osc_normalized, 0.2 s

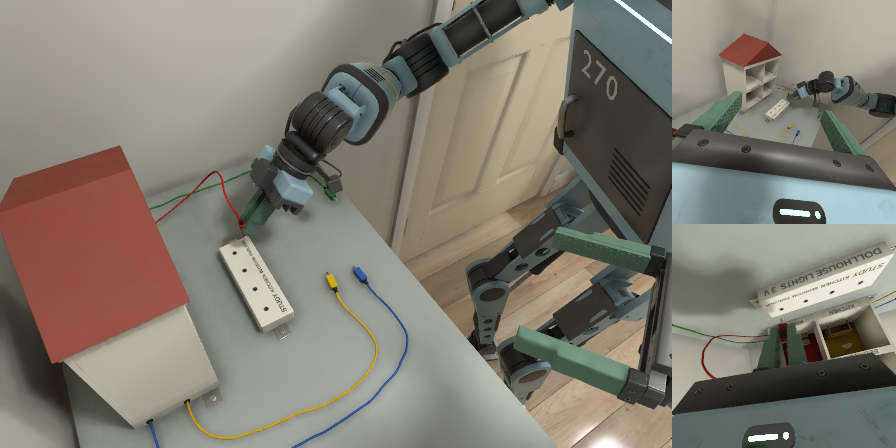R 647 -29 82, 63 24 -73, -29 96 7, 11. L 379 299 333, 74 -65 -19, -66 -75 -2, 110. Base. Camera 599 469 651, -13 -64 -76, -98 17 2

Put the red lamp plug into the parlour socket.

[0.102, 0.052, -0.046, -0.039, -0.096, 0.071, 1.00, 0.000, 0.000, 0.000, 0.000, 0.000, 0.000, -1.00, 0.000, 0.000, 0.000]
